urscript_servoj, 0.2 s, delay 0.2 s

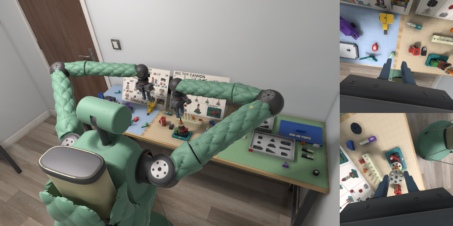R joints 120 48 -107 130 109 -83 1, 561 -142 187, 0 -1 -100, -98 22 0, 40. L joints 121 43 -108 119 111 -82 62, 637 122 212, 0 0 -100, -16 -99 0, 27. Torso joints 462. Camera -435 -554 1058, 71 34 -62, 36 -93 -10
servoj([2.0977, 0.8314, -1.8644, 2.2675, 1.8957, -1.4413, 0.0149]) # right
rq_move(162) # right
servoj([2.1159, 0.7431, -1.8926, 2.0811, 1.9388, -1.4345, 1.0898]) # left
rq_move(192) # left
set_torso([0.462])

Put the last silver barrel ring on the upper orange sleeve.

servoj([2.0882, 0.8326, -1.8686, 2.2712, 1.8832, -1.4353, 0.0182]) # right
rq_move(177) # right
